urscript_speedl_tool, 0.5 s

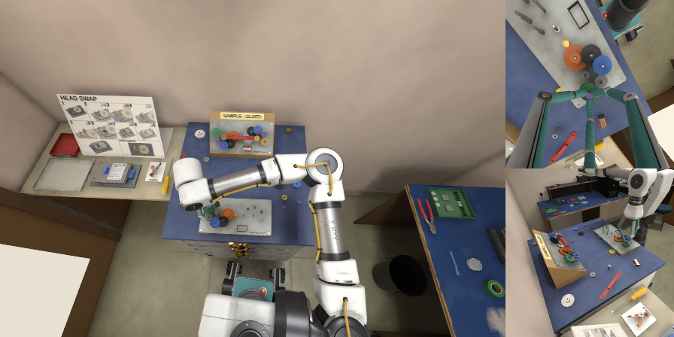R -183 837 276, 0 100 0, -91 0 -41, 9, tips 0 -12 199, 10 4 199, -9 5 199. Base. Camera 906, 0 88 47, 100 0 0

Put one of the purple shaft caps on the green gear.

speedl(in_tool([-0.001, -0.001, 0.010, 0.00, 0.00, 0.00]), a=5)
rq_move(255)
set_thumb([0.000, 0.000, 0.000])
set_index([-0.002, 0.003, 0.000])
set_middle([-0.002, -0.001, 0.000])
set_base([0.000, 0.000, 0.000])
